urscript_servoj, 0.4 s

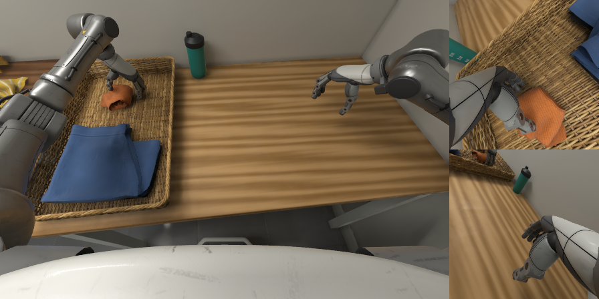R joints 24 70 -21 127 68 -66 15, 567 -325 924, 0 0 -100, 81 58 0, 77, tips 11 4 134, 25 97 136, 6 98 135, -11 98 131. L joints 53 41 -30 63 67 -95 -66, 722 398 826, -3 41 -91, -9 91 41, 85, tips 11 -2 134, 25 -106 134, 6 -100 135, -11 -100 131. Torso joints 677. Base. Head 0 58. Camera 125 -1 1361, 53 0 -85, 0 -100 0
servoj([0.4191, 1.2243, -0.3708, 2.2100, 1.1939, -1.1539, 0.2629]) # right
rq_move(65) # right
set_thumb([0.011, 0.004, 0.134]) # right
set_index([0.025, 0.097, 0.136]) # right
set_middle([0.006, 0.098, 0.135]) # right
set_ring([-0.011, 0.098, 0.131]) # right
servoj([0.9240, 0.7099, -0.5162, 1.0995, 1.1746, -1.6576, -1.1515]) # left
rq_move(46) # left
set_thumb([0.011, -0.002, 0.134]) # left
set_index([0.025, -0.106, 0.134]) # left
set_middle([0.006, -0.100, 0.135]) # left
set_ring([-0.011, -0.100, 0.131]) # left
set_torso([0.677])
set_base([0.000, 0.000, 0.0000])
set_head([0.0015, 1.0137])

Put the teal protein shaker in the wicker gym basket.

set_thumb([0.011, 0.005, 0.134]) # right
set_index([0.025, 0.098, 0.136]) # right
set_middle([0.006, 0.097, 0.135]) # right
servoj([0.9150, 0.7125, -0.4768, 1.0967, 1.2207, -1.6539, -1.1681]) # left
rq_move(54) # left
set_index([0.025, -0.100, 0.135]) # left
set_ring([-0.011, -0.101, 0.131]) # left
set_base([0.000, 0.000, 0.0005])
